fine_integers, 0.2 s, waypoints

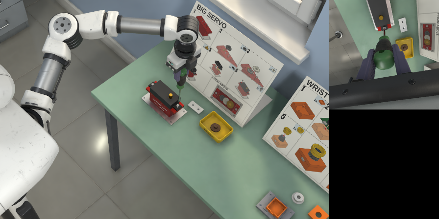R 785 -119 271, 1 1 -100, 99 -11 1, 31. Camera 7 -647 1494, 43 33 -84, 66 -75 5
78549,-11930,27077,23425,20900,181,3113

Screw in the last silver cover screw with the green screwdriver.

78603,-11831,26427,23434,20889,179,2160
